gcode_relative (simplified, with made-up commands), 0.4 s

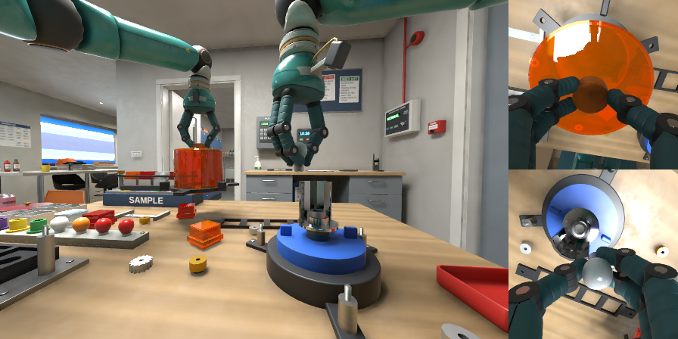R 465 43 175, 1 -1 -100, -70 71 -2, 5, tips 0 -12 145, 12 11 146, -12 9 146. L 609 332 226, 0 0 -100, 37 -93 0, 25, tips 0 21 145, 12 -21 146, -12 -23 146. Base. Camera 186 28 161, 95 31 -3, 31 -95 0

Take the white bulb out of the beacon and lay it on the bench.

T1 G91 G1 X-4.1 Y44.1 Z-25.5 A-0.3 B0.2 C27.9 S0.0
T1 M100 (thumb) 0.0 -1.1 0.9
T1 M100 (index) 0.0 1.0 0.1
T1 M100 (middle) 0.0 1.2 1.0
T2 G91 G1 X0.0 Y0.0 Z0.0 A0.0 B0.0 C0.0 S10.4
